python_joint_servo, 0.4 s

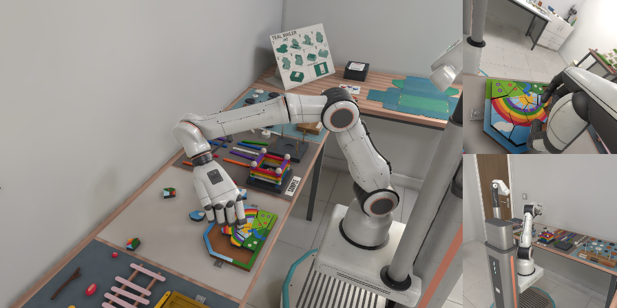R joints -27 23 81 -9 125 -162, 427 321 41, -11 -2 -99, -82 56 8, 25, tips 24 34 155, 24 100 157, 9 62 105, -14 57 94, -31 57 83. Torso joints 255. Camera 87 960 787, 38 -73 -57, -89 -46 -1
arm.servo_j([-0.477, 0.404, 1.419, -0.161, 2.175, -2.831])
arm.gripper.move(0.025)
arm.move_thumb(0.024, 0.034, 0.155)
arm.move_index(0.024, 0.100, 0.157)
arm.move_middle(0.009, 0.062, 0.105)
arm.move_ring(-0.014, 0.057, 0.094)
arm.move_little(-0.031, 0.057, 0.083)
torso.move(0.255)

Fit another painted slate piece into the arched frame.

arm.servo_j([-0.250, 0.250, 1.617, -0.054, 2.007, -2.687])
arm.move_middle(0.009, 0.062, 0.106)
arm.move_little(-0.030, 0.055, 0.084)
